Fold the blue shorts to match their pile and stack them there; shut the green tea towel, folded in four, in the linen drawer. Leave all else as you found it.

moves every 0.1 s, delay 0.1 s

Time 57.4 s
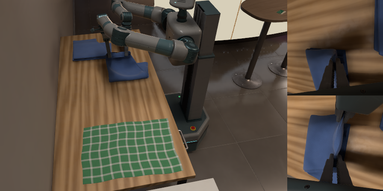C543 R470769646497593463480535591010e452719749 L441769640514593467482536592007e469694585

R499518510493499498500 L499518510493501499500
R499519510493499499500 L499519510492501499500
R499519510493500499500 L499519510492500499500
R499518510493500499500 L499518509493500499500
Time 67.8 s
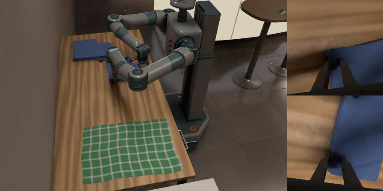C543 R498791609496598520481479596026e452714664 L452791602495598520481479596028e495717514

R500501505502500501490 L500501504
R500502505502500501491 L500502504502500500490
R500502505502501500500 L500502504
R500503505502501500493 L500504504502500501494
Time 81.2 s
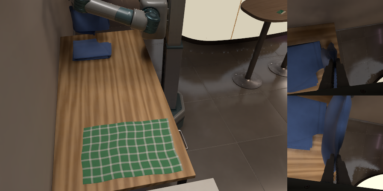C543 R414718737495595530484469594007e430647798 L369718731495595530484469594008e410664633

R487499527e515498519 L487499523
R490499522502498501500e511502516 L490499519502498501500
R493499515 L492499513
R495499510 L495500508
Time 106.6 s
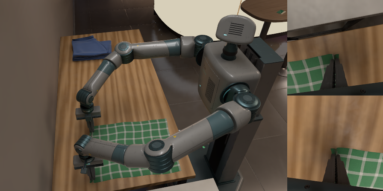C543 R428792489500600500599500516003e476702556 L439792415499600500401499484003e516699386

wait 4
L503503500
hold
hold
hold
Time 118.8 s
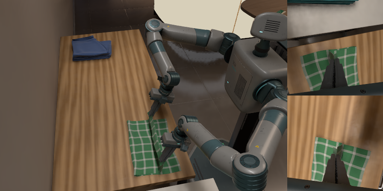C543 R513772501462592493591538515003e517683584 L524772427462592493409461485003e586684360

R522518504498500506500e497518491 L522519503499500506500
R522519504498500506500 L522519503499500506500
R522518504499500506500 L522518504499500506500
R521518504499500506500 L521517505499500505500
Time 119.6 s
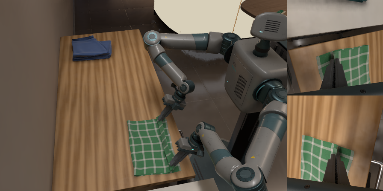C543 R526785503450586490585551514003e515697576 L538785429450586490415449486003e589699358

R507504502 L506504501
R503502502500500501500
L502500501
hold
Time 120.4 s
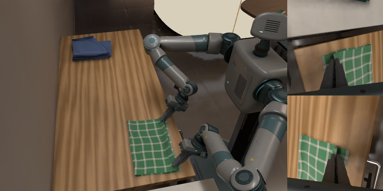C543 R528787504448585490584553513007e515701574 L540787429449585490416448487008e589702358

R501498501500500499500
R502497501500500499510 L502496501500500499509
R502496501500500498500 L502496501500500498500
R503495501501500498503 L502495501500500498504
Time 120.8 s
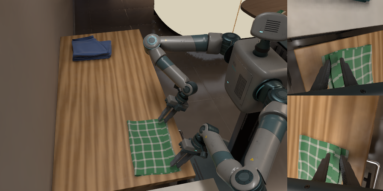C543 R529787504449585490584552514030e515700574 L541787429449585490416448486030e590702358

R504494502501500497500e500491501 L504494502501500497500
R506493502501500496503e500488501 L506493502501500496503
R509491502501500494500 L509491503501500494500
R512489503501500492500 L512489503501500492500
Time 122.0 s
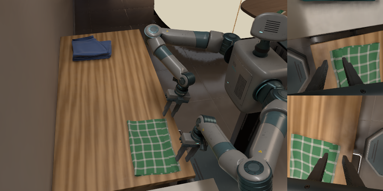C543 R537776506471596495594529516043e516687579 L549776431471596494406471485044e590687357

R494479499501500491500e504481513 L494479499502500491500
R494480499501500492500 L493479500501500492500
R494482499501500493500 L494482500501500493500
R495487500501500495500 L495487500501500495500
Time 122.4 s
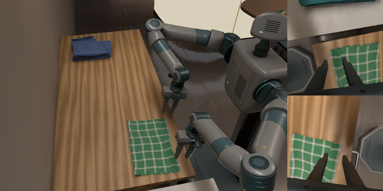C543 R535769505482598496597519516043e517680583 L547769430482598497403481484044e591680358

R497492500 L497492500
hold
hold
R501499501500500500500
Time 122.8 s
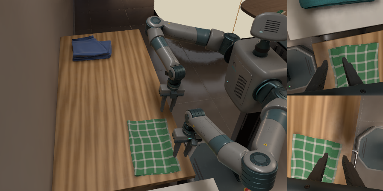C543 R533766505486599497598514516043e518678585 L545766430486599498402486484044e591678358

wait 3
R501499501500499500500 L500499502500501499500
R500500501500498500500 L499499503499502499500
R500500501500497500500 L496500506499504499500
R499501501501495500500 L493500509499505499497
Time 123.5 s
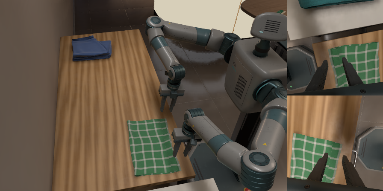C543 R533766505486599497597514518043e518678585 L545766431487599497402487485044e590678359

R499501501501493500500 L491501513499508499500
R499502500501490501496 L489501515499510499497
R499502500501489501500 L487502518499512499500
R499502500502487501497 L484502520499513498497
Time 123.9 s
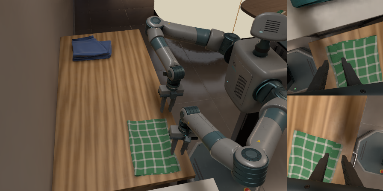C543 R533767505486599497595514527039e518679585 L541767435488599497401488495039e585678362

R498503500502486501500 L483502524499515498500
R498503500502484501497 L481502525499516498496e472498525
R497504500502483501500 L480503527499518498500
R498504500502482501497e500499499 L478504528499519498496
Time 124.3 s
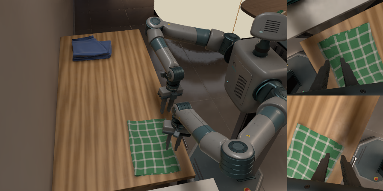C543 R532768504486599497589514543033e518679585 L535768443491600498401491513032e577678369

R497505500503481501500 L477504530499520498500
R497504500503481501496 L476504530499521498496
R497505499503480501500 L476505531499521498500
R497505500503479501496 L475505532499522498496
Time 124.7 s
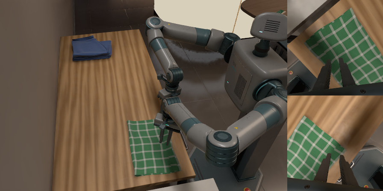C543 R530770504485599497577513562026e518679584 L527769453493600499407494537024e567678379

R497506500503479501500 L475506533499522497500
R497506500503479501497 L474505533500522497497
R497506499503478501500 L475506533500522498500e477509534
R497506499503478501496 L475506532500522498496e478507536
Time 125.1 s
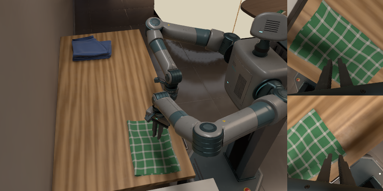C543 R529772504485599497559511580019e517679584 L518772464497600499420498560017e558680390

R497506499503478502500 L475506532500522498500
R497506499503479502497e499499498 L475506531501521498497
R497507499503479502500e499499497 L476507531501520498500
R497507499503480501497 L477507529501520499500
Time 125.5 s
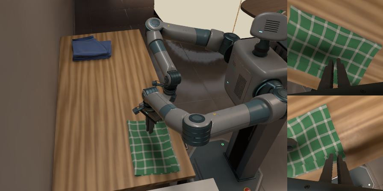C543 R528775504484599497535509593012e517680583 L509774475500600500438501578010e550683403

R498507499503480501500 L479507528501519499500
R498507499503481501500 L480507527501518499497
R498507499503482501500 L482507525501517499500
R498507499503483501500 L482507523501515499495
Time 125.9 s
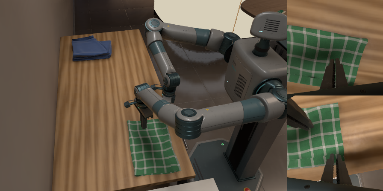C543 R526777503484599497512505599008e517680582 L501777485503600500457501590004e545688414

R498507499503485501500 L484508520501514499500
R498507499502486501492 L486508518501512499500
R498508499502487501500 L489508515501510500500
R499508499502489501500 L492508513501508500500
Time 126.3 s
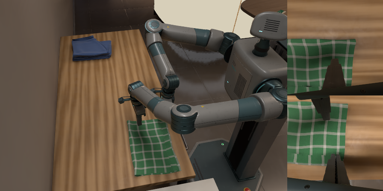C543 R525780503484599497494502600000e517681581 L495780492505600501473501596000e542692424

R500507500502491501500 L494507509501506500500
R500507500501493501500 L496508506
R500507500501494500500 L498509503500502500500
R500507499 L500511502
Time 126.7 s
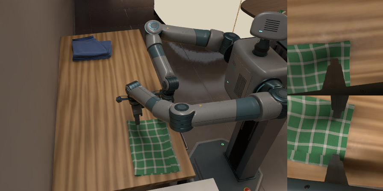C543 R525783503483598497483500599000e516682580 L493783495506600501479500598000e541695429

R500508499500498500500 L501513501e499509506
R501509499e499505497 L501515501e499509505
R501510499 L501516500e500510504
R501510499 L501514500e500511504
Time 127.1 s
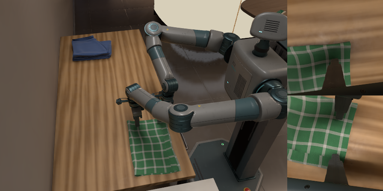C543 R524786503483599497480500598000e516684580 L493788495506600501480500598000e541698431

R501511500 L501512500e500510504
R501510500 L501508500
R502508500 L501505500
R501506500
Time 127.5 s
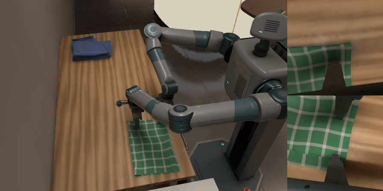C543 R524790503483599497480500598000e516686579 L493791496506600501480500598000e541700432

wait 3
R501501500
R502501500
R504501500
R506501501
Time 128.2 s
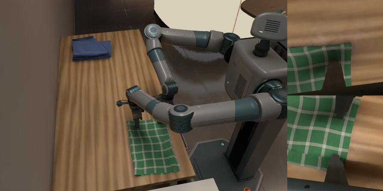C543 R525791503483599497480500598000e516687579 L493791496505600501480500598000e541701432

R508502501
R509502502
R511502502
R512502503
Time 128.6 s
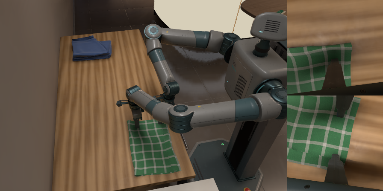C543 R526791503483598496480500598000e516688579 L493791496505600501480500598000e541700432

R514502503
R515502503
R515502503
R515502503
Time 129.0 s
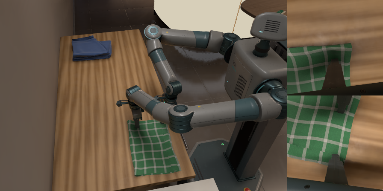C543 R530791504482598496480500598000e516688578 L493791496505600501480500598000e541700432

R514502503
R514501503
R513501503
R513501503
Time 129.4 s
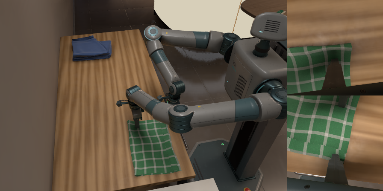C543 R535791505483598496480500598000e516690578 L493791496505600501480500598000e541700432

R511500503
R510500502
R508499502
R507500501
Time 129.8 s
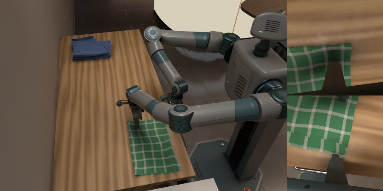C543 R538791506483598496480500598000e516690577 L493791496505600501480500598000e541700432

R506500501
hold
hold
hold
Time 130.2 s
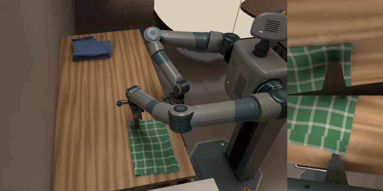C543 R540792506483598496480500598000e516691577 L493791496505600501480500598000e541700432

hold
R500495500
R499491500
R497487499500500499500e501486502
R495487498501500498500
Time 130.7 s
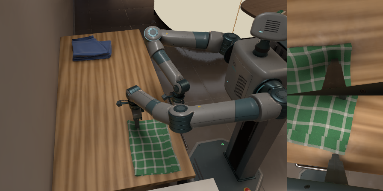C543 R540790506483599497480500598000e516690577 L493791496505600501480500598000e541700432

R490490497501500498500
R486495497501500497500
R478498496500500496500
R473499495501500496500
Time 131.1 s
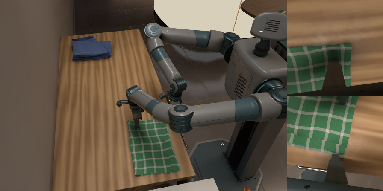C543 R535787505487599498480500598000e516685579 L493791496505600501480500598000e541700432

R469500493501500496500
R470500493501500496500
R474500494500500496500
R480500495
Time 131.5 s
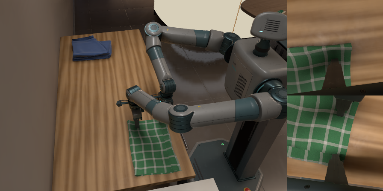C543 R526787503492600499480500598000e516685580 L493791496505600501480500598000e541700432

R487502497500500499500
R493504498
R497507499
R498510500
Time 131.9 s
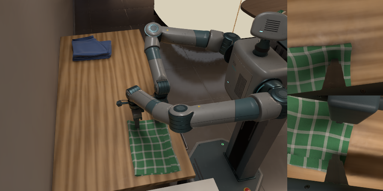C543 R521788502493600499480500598000e516686580 L493791496505600501480500598000e541700432

R499510500
R500509500
hold
R501503500
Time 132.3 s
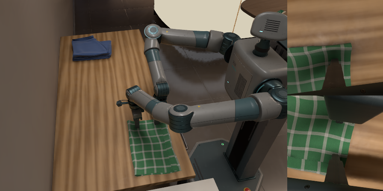C543 R521791502493600499480500598000e516688580 L493791496505600501480500598000e541700432

R502502500
R504502500
R506502501e500500497
R508502501
R510502502
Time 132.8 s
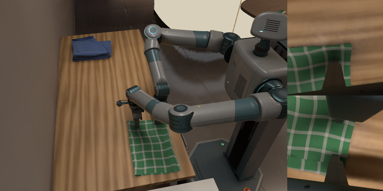C543 R521791502493600499480500598000e516688579 L493791496505600501480500598000e541700432

R512502502
R513502503
R514502503
R515502504
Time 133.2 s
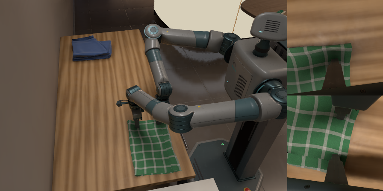C543 R524791503492600498480500598000e516688579 L493791496505600501480500598000e541700432

R515502504
R516502504
R516502504
R516502503
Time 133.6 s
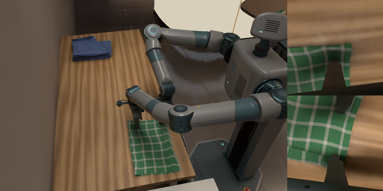C543 R528791504492600498480500598000e516688579 L493791496505600501480500598000e541700432

R516502503
R516502503
R516502504
R515502504
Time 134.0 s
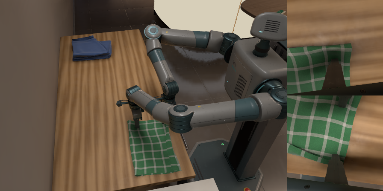C543 R533791505492600498480500598000e516689579 L493791496505600501480500598000e541700432

R515502504
R513501503
R511501502
R510501502
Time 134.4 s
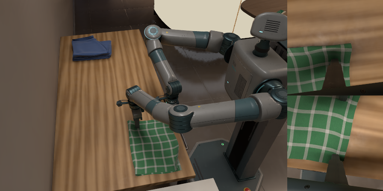C543 R536791505492600498480500598000e516689579 L493791496505600501480500598000e541700432

R509501502
Re500499497
R505501501
hold
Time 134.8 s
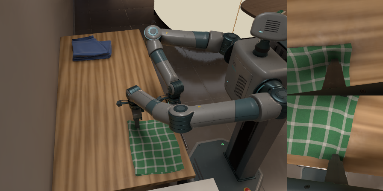C543 R539791506493600499480500598000e516689579 L493791496505600501480500598000e541700432

hold
hold
hold
R502497500 L501500499
R502493499 L501496498
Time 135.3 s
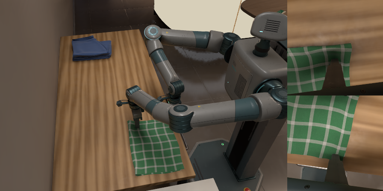C543 R539791506493600499480500598000e516689578 L493791496505600501480500598000e541700432

R501487498 L501489497
R501483497 L502483497
R502483497 L502480496
R502485496 L503483496
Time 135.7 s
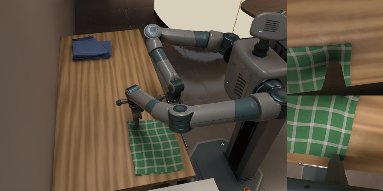C543 R539788506493600499480500598000e516686578 L493789495506600501480500598000e541699431

R502490493 L502488493
R501494488500500500514 L503493490500500500514
R501497482500500500506 L503496483500500501506
R502497476501500499500 L504497477501500501494
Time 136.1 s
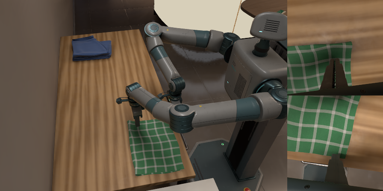C543 R540784504493600499480500598010e516684577 L493784493505600501480500598014e541696428

R503497470501500499496 L504497471e505495476
R503497464501500499508 L505497466500500500505
R503498460e500501461 L505497462500500501500
R503498456500500499513e502501456 L506497459500500501504
